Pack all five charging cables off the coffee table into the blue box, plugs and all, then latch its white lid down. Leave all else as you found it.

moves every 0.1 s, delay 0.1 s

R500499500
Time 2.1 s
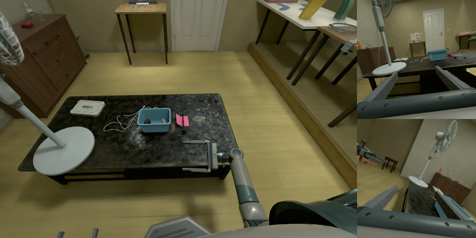C549 R506681346401507507505470595128e569658258 L397692267493507600600499507128e455637158 E486549

B500497499
B501490497
B502480493
L502498500 B502470489
B503460486
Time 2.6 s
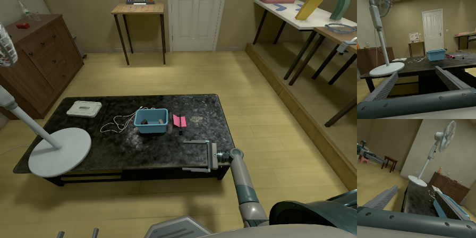C549 R506680346401507507505470595128e570658258 L398692268493507600600499507128e456637158 E486549

B503452484
B504445481
B504439479
B504435477
B504431476
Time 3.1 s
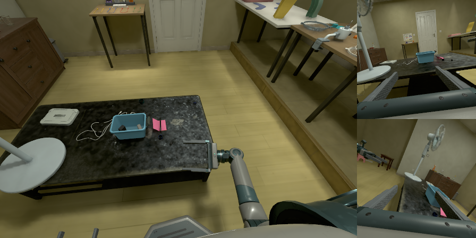C549 R506681346401507507505470595128e569658258 L397692267493507600600499507128e455637158 E486549

B504430476
B504429476
B504431476
B504434477
B504439479
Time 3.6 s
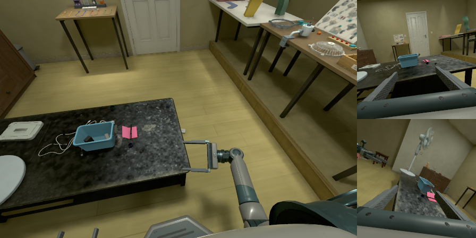C549 R506681346401507507505470595128e569658258 L397692267493507599600499507128e455637158 E486549

B504444481
B504452483
B503460486
B502469489
B501478493
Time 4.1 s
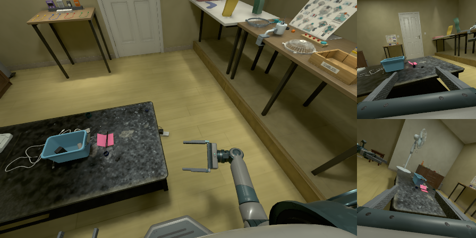C549 R505681346400507507505470595128e568658258 L397692267493507599600499507128e455637158 E486549

B501489496
B500496500
B500496506
B500490514
B501484521
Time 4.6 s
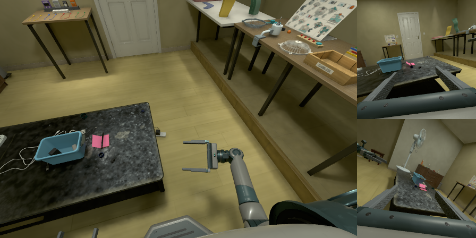C549 R506680346401507507505470595128e570658258 L398692268493507600600499507128e456637159 E486549

B501479528
B501474535
B501470541
B501465547
B501461553
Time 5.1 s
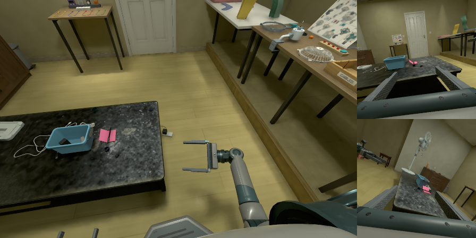C549 R506680346401507507505470595128e569658258 L397692268493507600600499507128e456637158 E486549

B502456559
B503453564
B504449568
B504446572
B504443576
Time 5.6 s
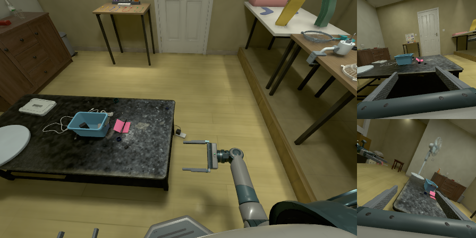C549 R506680346401507507505470595128e569658258 L397692268493507600600499507128e455637158 E486549

B504441580
B504439583
B505438585
B505437586
B505436587
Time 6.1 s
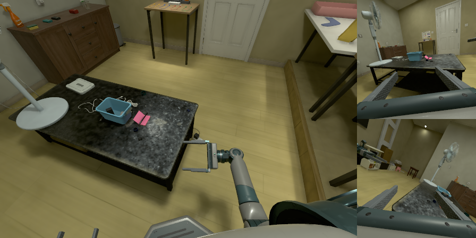C549 R506680346401507507505470595128e569658259 L397692268493507600600499507128e455637159 E486549

B505435587
B505435587
B505435587
R500500500 B505437586
B505438584
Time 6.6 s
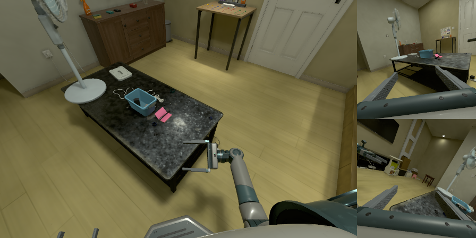C549 R506680346401507507505470595128e569658259 L397692268493507600600499507128e455637159 E486549

B505440581
B504442578
B504445574
B503448570
B503451566
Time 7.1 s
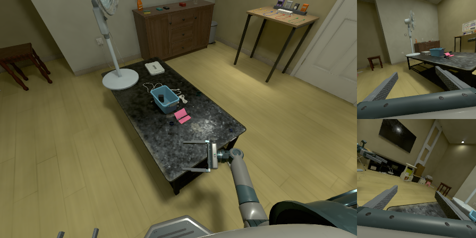C549 R506681346400507507505470595128e569658258 L397692267493507600600499507128e455637158 E486549

B503455562
B503459556
B502463550
B501467544
B500472538
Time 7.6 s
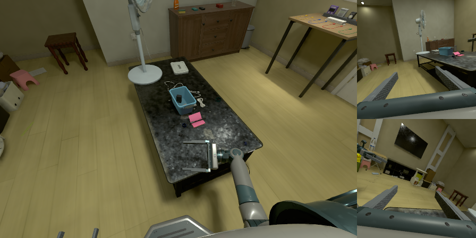C549 R506681346400507507505470595128e569658258 L397692267493507599600499507128e455637158 E486549

B500477531
B501482524
B501487518
B500492511
hold
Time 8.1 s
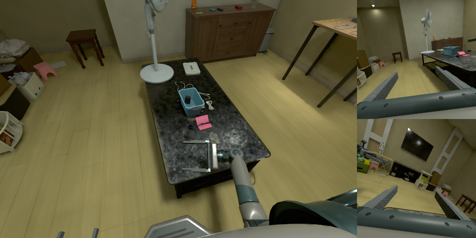C549 R506681346401507507505470595128e569658258 L397692267493507599600499507128e455637158 E486549

B500496500
B500490499
B500483500
B500476500
B500470500
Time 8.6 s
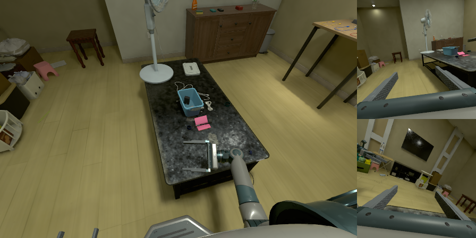C549 R506681346401507507505470595128e569658258 L397692267493507600600499507128e456637158 E486549

B500464500
B500458500
B500453500
B500448500
B500443500
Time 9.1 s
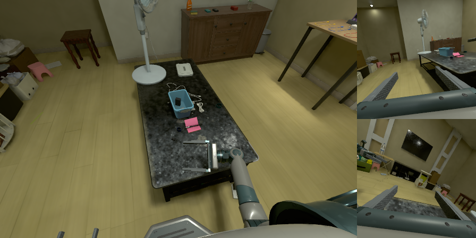C549 R506681346401507507505470595128e569658258 L397692267493507600600499507128e455637158 E486549

B500439500
B500435500
B500432500
B500429500
B500427500
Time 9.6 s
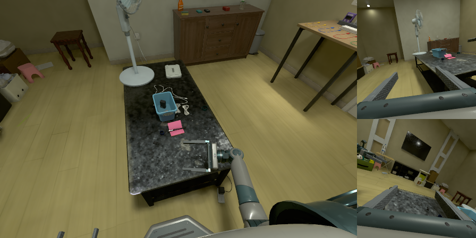C549 R506681346401507507505470595128e569658258 L397692267493507600600499507128e455637158 E486549

B500425500
B500424500
B500424500
B500425500
B500425500
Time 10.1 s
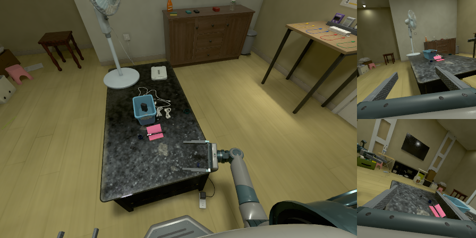C549 R506681346401507507505470595128e569658258 L397692267493507599600499507128e455637158 E486549

B500426500
B500428500
B500431500
B500434500
B500438500
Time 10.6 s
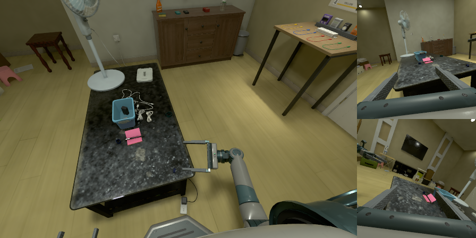C549 R506681346401507507505470595128e569658258 L397692267493507599600499507128e455637158 E486549

B500441500
B500446500
B500451500
B500456500
B500462500
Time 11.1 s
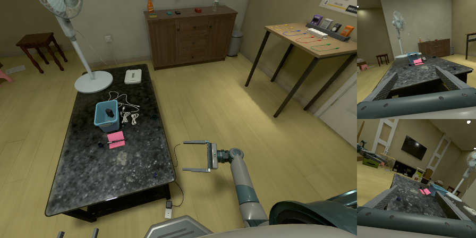C549 R506681346401507507505470595128e569658258 L397692267493507599600499507128e455637158 E486549

B500468500
B500474500
B500480500
B500487500
B500494500
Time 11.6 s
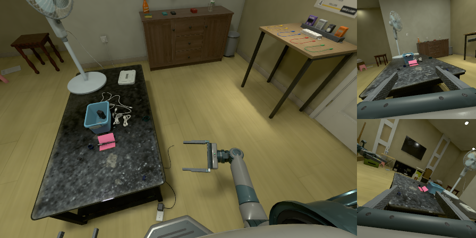C549 R505681346400507507505470595128e568658258 L397692267493507599600499507128e455637158 E486549

B500497502
B500495507
B500489514
B500483521
B500478528
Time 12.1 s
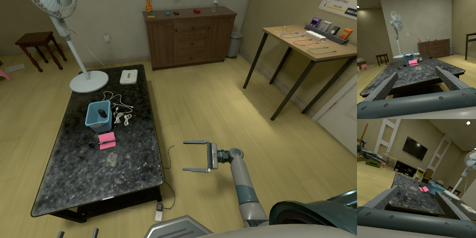C549 R506681346401507507505470595128e570658258 L397692268493507600600499507128e456637158 E486549

B501473535
B501468542
B502463548
B502459554
B502455560
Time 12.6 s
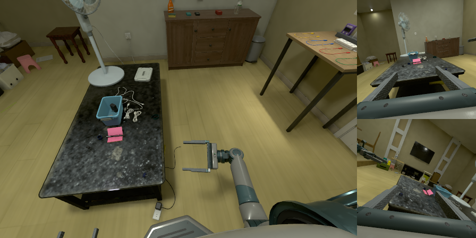C549 R506680346401507507505470595128e569658258 L397692268493507600600499507128e455637158 E486549

B503451565
B503447569
B504444573
B504442577
B505439580
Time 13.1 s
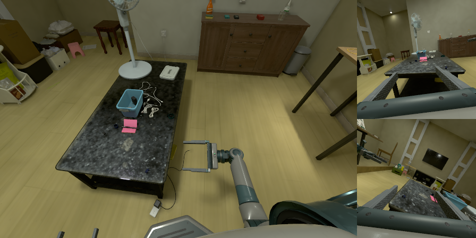C549 R506680346401507507505470595128e569658258 L397692268493507600600499507128e455637159 E486549

B505437583
B505436585
B505435587
B505434587
B505433588
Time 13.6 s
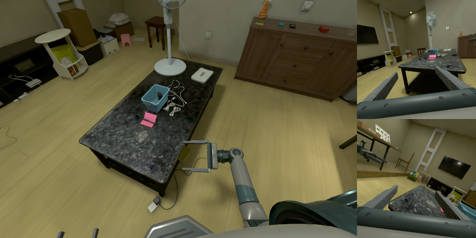C549 R506680346401507507505470595128e569658259 L397692268493507600600499507128e455637159 E486549

B505433587
B506434587
B506435585
B505437584
B504439581
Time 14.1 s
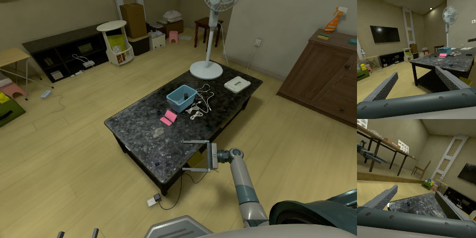C549 R506681346401507507505470595128e569658258 L397692267493507600600499507128e455637158 E486549

B504441578
B504444574
B504447570
B503450565
B502454560
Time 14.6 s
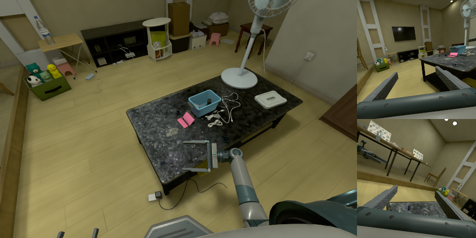C549 R506681346401507507505470595128e569658258 L397692267493507600600499507128e455637158 E486549

B502459555
B502463549
B501467543
B501472537
B501477530
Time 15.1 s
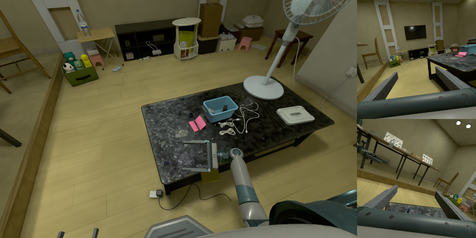C549 R506681346400507507505470595128e569658258 L397692267493507599600499507128e455637158 E486549

B500483523
B500488516
B500493509
B500496503
B500495502
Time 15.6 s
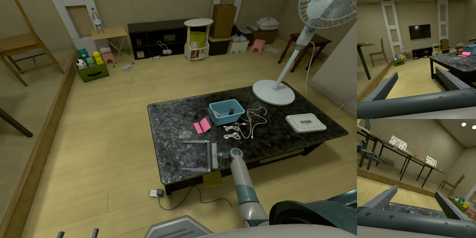C549 R506681346401507507505470595128e569658258 L397692267493507599600499507128e455637158 E486549

B500489503
B500481505
B500474506
B501468508
B501462509
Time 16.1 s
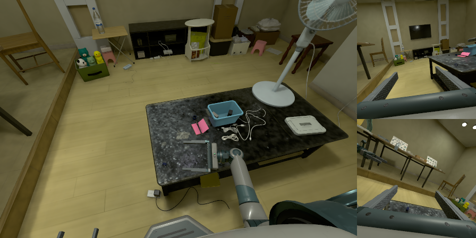C549 R506681346401507507505470595128e569658258 L397692268493507600600499507128e455637158 E486549

B501456511
B501451512
B501446514
B501441515
B502437516
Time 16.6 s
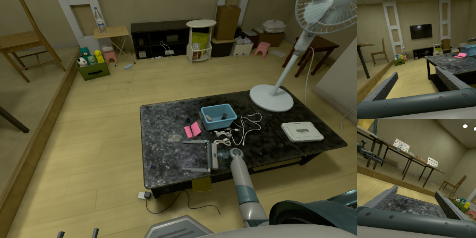C549 R506681346401507507505470595128e569658258 L397692267493507600600499507128e456637158 E486549

B502433517
B502430518
B502428518
B502426519
B502425519
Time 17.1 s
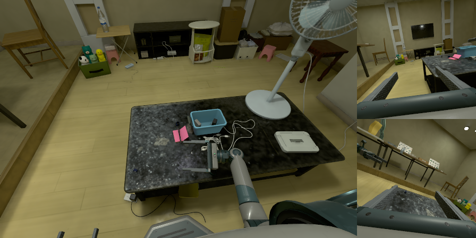C549 R506681346401507507505470595128e569658258 L397692267493507600600499507128e455637158 E486549

B502424519
B502424519
B502425519
B502427519
B502428518
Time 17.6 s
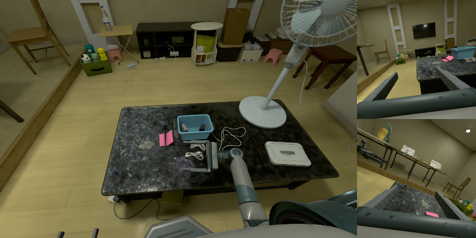C549 R506681346401507507505470595128e569658258 L397692267493507600600499507128e455637158 E486549

B502431518
B501434517
B501438516
B501441515
B501446514
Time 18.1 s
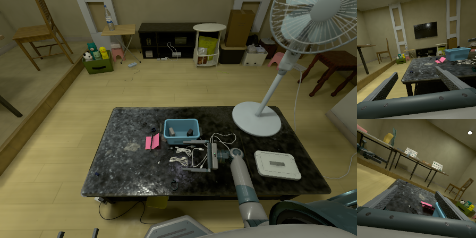C549 R506681346401507507505470595128e569658258 L397692267493507599600499507128e455637158 E486549

B501451512
B501457511
B501463509
B501469508
B501475506
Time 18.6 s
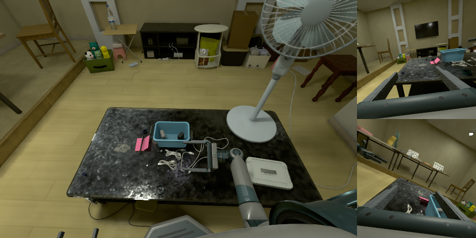C549 R506681346400507507505470595128e569658258 L397692267493507599600499507128e455637158 E486549

B500482505
B500489503
B500495501
hold
hold
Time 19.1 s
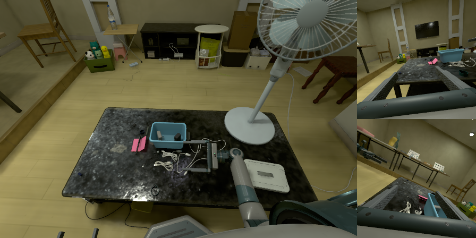C549 R506681346401507507505470595128e569658258 L397692267493507599600499507128e455637158 E486549

hold
hold
R506503507498504499491
R512507515496509498478
R519512524493515497500
R523515528491518496487
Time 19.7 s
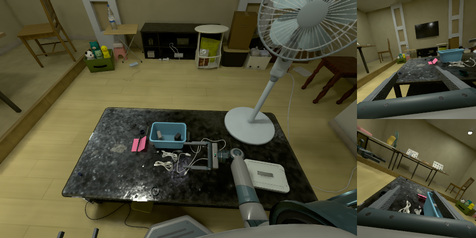C549 R508682349401508513510473596106e569658257 L397692267493507600600499507128e455637158 E486549

R525516531490520495500
R526517532490520495487
R526517533490521495500
R527518532490521495487
R527518532490521495500
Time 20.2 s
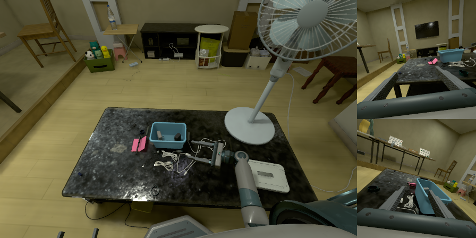C549 R518689361409518537535485593068e568658254 L397692267493507600600499507128e455637158 E486549

R528518531491521495486
R528518531491520495500
R529517531491521495487
R529517531490521495500
R529517531490521495493
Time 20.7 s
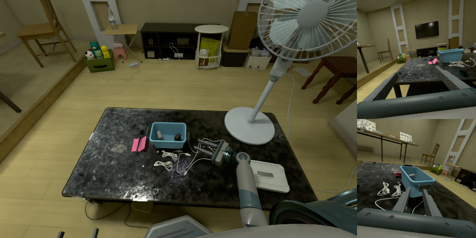C549 R530697374424530558559493581040e565659254 L397692267493507600600499507128e455637158 E486549

R529518531490521495500e484501507
R529518530490521495500e482500510
R529518529490521495500e480500512
R530518529490521495500
R530518528490520494500
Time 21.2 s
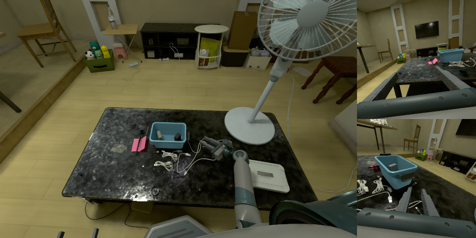C549 R542704387446544572580499561033e558659258 L397692267493507599600499507128e455637158 E486549

R529517528490520495500
R526515525491518495500
R522512520493516496500
R515508513495511497500
hold
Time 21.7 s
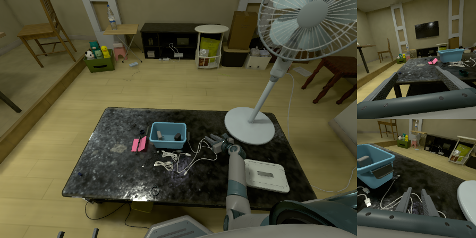C549 R553711397467556576592500539033e551658266 L397692267493507599600499507128e455637158 E486549

hold
hold
hold
hold
R500507502
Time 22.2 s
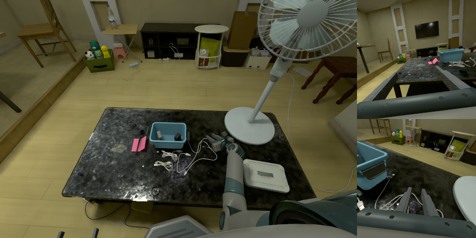C549 R554712398471557577593500536033e550658267 L397692267493507599600499507128e455637158 E486549

R500516505
R500524507
R500525508
R499523507
R499519506
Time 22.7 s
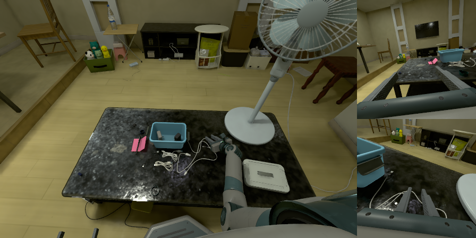C549 R554720401471557577593500536033e552657271 L397692267493507599600499507128e455637158 E486549

R499516504
R499512504
R500508502
R500504501
hold
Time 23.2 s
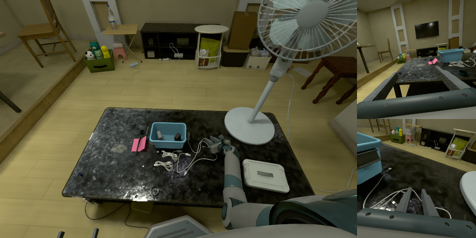C549 R554724402471557577593500536033e553657274 L397692268493507600600499507128e455637159 E486549

R500503501499500500467
hold
hold
hold
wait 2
R499490501500499500500
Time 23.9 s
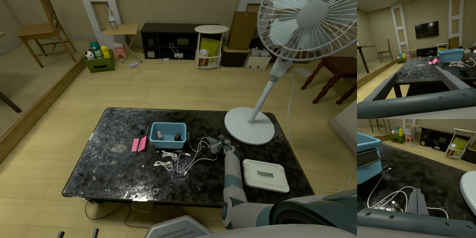C549 R554724402471557577593500536001e553657274 L397692268493507600600499507128e455637159 E486549

R499475501
R500458501501499500500
R500447499501499500500
R500443499
R500441500501499500500
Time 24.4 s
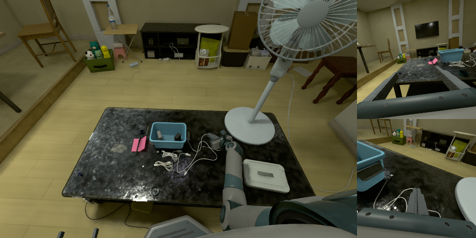C549 R553709402470557576593500537001e550657271 L397692267493507599600499507128e455637158 E486549

R500441500501499500500
R498440500501498501500e498500499
R497437499502498501500e500500502
R496434499502497501500e501499506
R495431499502497501500e500498510
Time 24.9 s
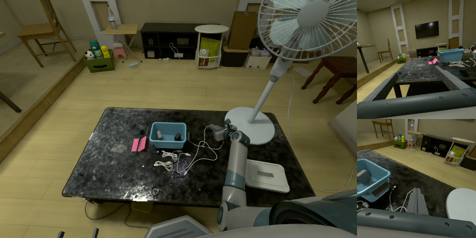C549 R553684402468555577592500539001e548657270 L397692267493507600600499507128e455637158 E486549

R494430500501497501500e501497515
R493429500501497501500
R493429499501497501500
R493430499502497501500
R494430499502497501500
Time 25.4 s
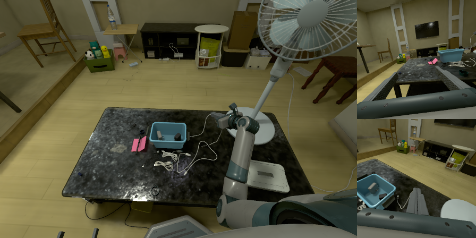C549 R550656402464554576591500542000e548655278 L397692267493507600600499507128e455637158 E486549

R494430499502496501500e507490534
R493430499e509487538
R491430499501496501500
R487431499501496501500
R480433498502496501500
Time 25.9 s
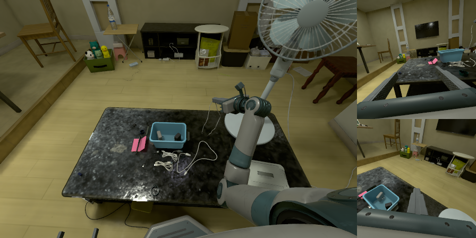C549 R547627402460552576588500547000e551650293 L397692267493507599600499507128e455637158 E486549

R472436497502496501500
R463443496502496501500
R456450496502495501500e480480530
R449460495502495501500e475484521
R444469495502495501500e471487513
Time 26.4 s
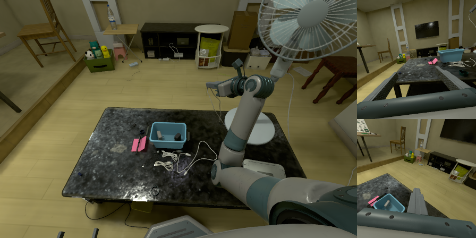C549 R532605401455550574586500552000e544642307 L397692267493507599600499507128e455637158 E486549

R440478495502496501500e466491505
R437485495501496501500e463493498
R437490495501496502500e463495493
R436493495502496502500e463496489
R436495494502496501500e464496488
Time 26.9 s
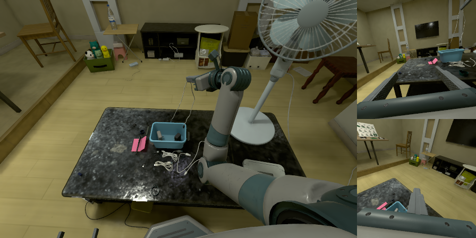C549 R506599399450548573583500556000e530639307 L397692267493507599600499507128e455637158 E486549

R437495494502496501500e466496488
R444495495501496501500e475496491
R454495496501497501500e485497494
R470496497501498501500e493499497
hold
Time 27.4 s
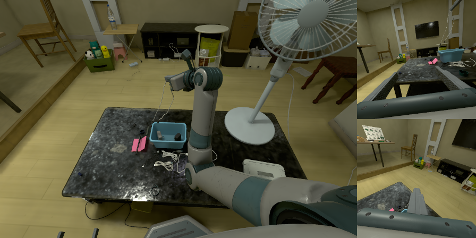C549 R485597398447546571580500560000e520637304 L397692267493507599600499507128e456637158 E486549

hold
hold
hold
hold
hold
